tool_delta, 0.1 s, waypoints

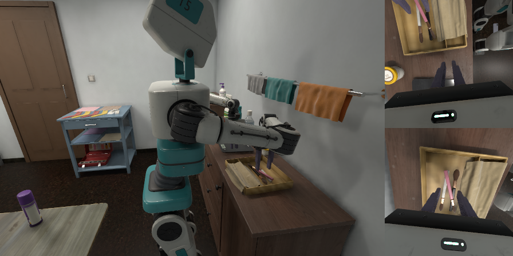R 361 530 823, 0 100 0, -99 0 -16, 53. L 246 497 1005, 3 97 -24, -98 -2 -20, 20. Base. Camera 588, -1 35 94, 100 2 0

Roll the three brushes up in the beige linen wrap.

R494500525500500500500 L500500500501501500500
